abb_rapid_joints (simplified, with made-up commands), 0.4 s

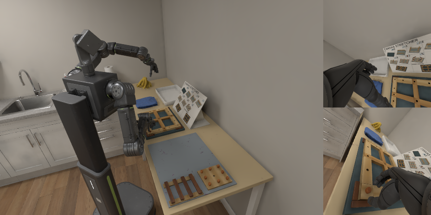R joints -23 18 -17 125 4 -59 9, 343 -139 894, 2 2 -100, 96 28 2, 32, tips 13 18 104, 20 62 105, 6 62 105, -9 35 51, -18 34 46. L joints 123 1 -111 82 88 -69 82, 550 -91 1277, 0 0 -100, -100 0 0, 81, tips 13 10 103, 18 -89 104, 3 -90 105, -11 -90 102, -24 -88 86. Torso joints 883. Base. Camera -522 -829 1682, 73 48 -48, 50 -86 -8
T_ROB_R: MoveAbsJ [-23.3,17.9,-17.3,124.9,3.5,-58.8,9.1], v10, fine, tool0;
T_ROB_R: g_MoveTo 31.8;
T_ROB_R: Set_thumb [13.1,17.7,104.2];
T_ROB_R: Set_index [19.6,61.9,105.5];
T_ROB_R: Set_middle [5.7,62.2,104.9];
T_ROB_R: Set_ring [-8.6,34.6,50.6];
T_ROB_R: Set_little [-18.5,33.7,45.9];
T_ROB_L: MoveAbsJ [122.5,0.8,-110.7,81.8,88.3,-68.9,82.2], v10, fine, tool0;
T_ROB_L: g_MoveTo 80.6;
T_ROB_L: Set_thumb [12.7,10.3,103.3];
T_ROB_L: Set_index [17.7,-89.1,104.2];
T_ROB_L: Set_middle [3.3,-89.6,105.2];
T_ROB_L: Set_ring [-10.5,-90.1,102.1];
T_ROB_L: Set_little [-23.7,-87.9,85.7];
Set_torso [883.4];
Set_base [0.0,0.0,0.0];

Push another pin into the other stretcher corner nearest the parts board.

T_ROB_R: MoveAbsJ [-36.9,17.3,-3.0,132.3,1.0,-57.0,18.5], v200, fine, tool0;
T_ROB_R: g_MoveTo 34.1;
T_ROB_R: Set_thumb [13.2,16.3,104.2];
T_ROB_R: Set_index [19.6,62.9,105.5];
T_ROB_R: Set_middle [5.6,63.2,104.9];
T_ROB_R: Set_ring [-8.6,34.2,54.5];
T_ROB_R: Set_little [-17.6,33.7,48.6];
